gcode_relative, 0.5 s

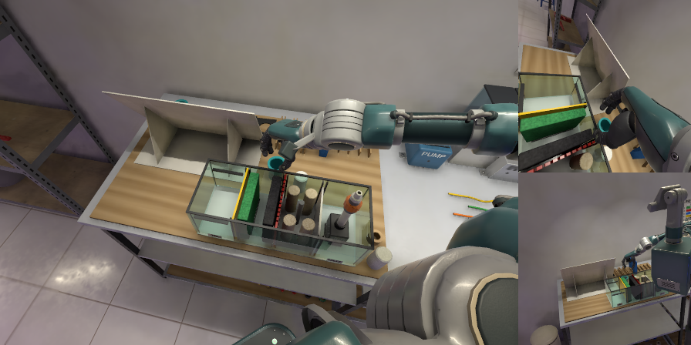R 440 -256 219, 7 14 -99, 99 13 9, 40, tips 15 19 124, 23 74 125, 6 74 125, -10 41 66, -22 39 59. Base. Head -28 54. Camera 116 -40 706, 51 -27 -81, -47 -88 0

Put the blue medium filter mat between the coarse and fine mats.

G91 G1 X13.2 Y-38.2 Z-0.3 A-1.2 B0.7 C-20.5 S39.5
M100 (thumb) 0.0 -2.6 0.2
M100 (middle) 1.0 0.2 0.0
M100 (little) 0.5 -0.2 1.6
